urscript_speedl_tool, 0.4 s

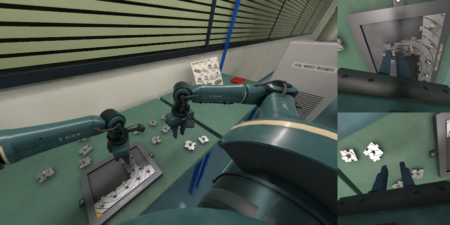R 45 384 358, 0 100 1, -86 0 -51, 28. L -177 440 270, 0 100 -1, 33 -1 -94, 13. Base. Camera 496, 0 59 81, 100 0 0

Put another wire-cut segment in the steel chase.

speedl(in_tool([0.000, 0.000, 0.000, 0.00, 0.00, 0.00]), a=5) # right
rq_move(189) # right
speedl(in_tool([0.000, 0.000, 0.023, 0.00, 0.00, 0.00]), a=5) # left
rq_move(254) # left
set_base([0.000, 0.000, 0.000])
